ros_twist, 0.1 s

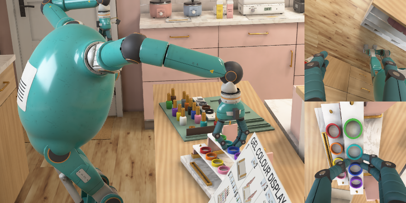R 293 -727 111, 1 -1 -100, 99 -14 1, 24, tips 0 -20 145, 12 22 147, -12 19 145. L 265 349 218, 0 0 -100, 0 -100 0, 126, tips 0 75 145, 12 -74 147, -12 -74 147. Base. Camera -465 -1842 750, 38 86 -34, 91 -42 -4

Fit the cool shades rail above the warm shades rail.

right_twist: {linear: {x: 0.000, y: 0.000, z: 0.000}, angular: {x: 0.00, y: 0.00, z: 0.00}}
right_gripper: {position: 0.009}
right_thumb: {thumb_x: 0.000, thumb_y: -0.110, thumb_z: 0.050}
right_index: {index_x: 0.000, index_y: 0.090, index_z: 0.030}
right_middle: {middle_x: 0.000, middle_y: 0.090, middle_z: 0.030}
left_twist: {linear: {x: 0.000, y: 0.000, z: 0.000}, angular: {x: 0.00, y: 0.00, z: 0.00}}
left_gripper: {position: 0.126}
left_thumb: {thumb_x: 0.000, thumb_y: 0.000, thumb_z: 0.000}
left_index: {index_x: 0.000, index_y: 0.000, index_z: 0.000}
left_middle: {middle_x: 0.000, middle_y: 0.000, middle_z: 0.000}
cmd_vel: {linear: {x: 0.000, y: 0.000}, angular: {z: 0.00}}
